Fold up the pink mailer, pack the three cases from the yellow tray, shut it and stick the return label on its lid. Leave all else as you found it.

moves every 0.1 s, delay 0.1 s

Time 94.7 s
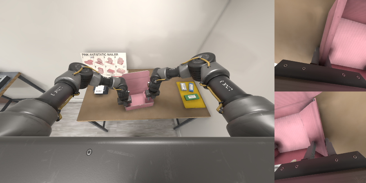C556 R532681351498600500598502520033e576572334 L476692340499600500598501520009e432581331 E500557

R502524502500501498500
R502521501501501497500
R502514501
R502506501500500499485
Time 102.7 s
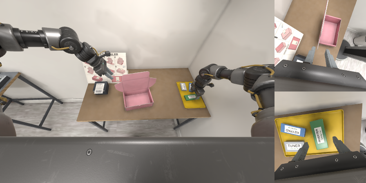C556 R629675360521598503514500401081e627567313 L458618362541591508519500402033e386530320 E500557

R501524501500499500504
R501529500
R501527500
R500524500
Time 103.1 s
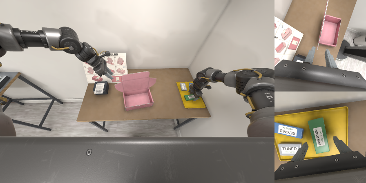C556 R629682360521598503515500401085e623573314 L458618362541591508519500402033e386530320 E500557

R499521500 L500500499
R500513499
R500505500
hold
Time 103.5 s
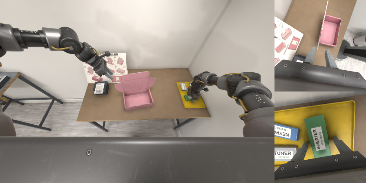C556 R629691360521598503515500401085e619579314 L458618362541591508519500402033e386530320 E500557

R500500499500500500493
hold
hold
R500500500500500500493
hold
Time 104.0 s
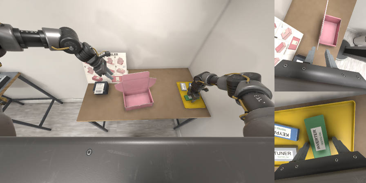C556 R629691360521598503515500401079e619580314 L458618362541591508519500402033e386530320 E500557

R500500500500500500493
hold
R500500500500500500493
hold
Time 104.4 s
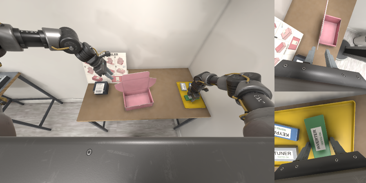C556 R629691360521598503515500401064e619580314 L459618362541591508519500402033e386530320 E500557

R500500500500500500493
hold
hold
hold
R500500500500500500493
R500500500500500500504
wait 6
R500501500
hold
hold
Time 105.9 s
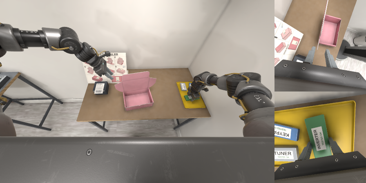C556 R629691360521598503515500401055e619580314 L459618362541591508519500402033e386530320 E500557

R500476501
R499451500
R495437499500499500500e528452494
R485441494499496500500e520456496
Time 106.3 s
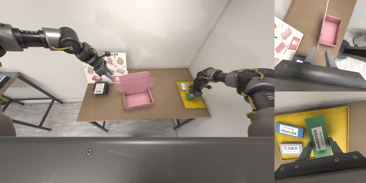C556 R629679360521598504515501401055e624573313 L458618362541591508519500402033e385530319 E500557

R465457489499492500500e510469499
R446475484499487500500e500482504
R435490480499484500500
R432497479500483500500
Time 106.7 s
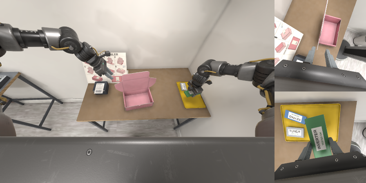C556 R616664357520598506526500403055e629559313 L458618362541591508519500402033e385530320 E500557

R431500479500483500500
R431501478500484500500
R432500479499484500500e462505524
R432500479499484501500e457505524
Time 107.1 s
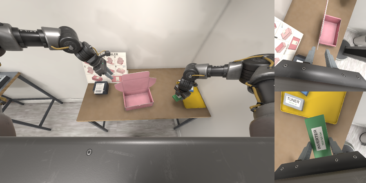C556 R585663347519598511550500413055e620561319 L458617362541591508519500402033e385530320 E500557

R431500479500483501500
R432501479500483500500
R432500481500482500500e440505521
R430500484500481500500e431498520
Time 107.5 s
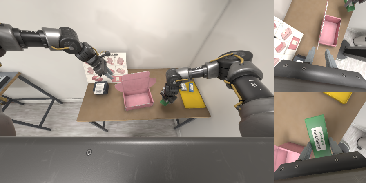C556 R558664338515598514569500428055e602564328 L458618362541591508519500402033e386530319 E500557

R430500491500478500500e432497515
R429501497499475500500e436500509
R429501505499472500500e442501504
R430500512500469501500e446500500
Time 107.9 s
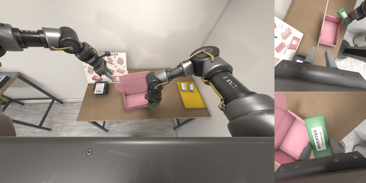C556 R529664335510598518589499454055e575564335 L459618362541591508519500402033e386530320 E500557

R430500518500467501500e452502497
R434501520501467501500
R444506518501471501500
R456511515501477501500
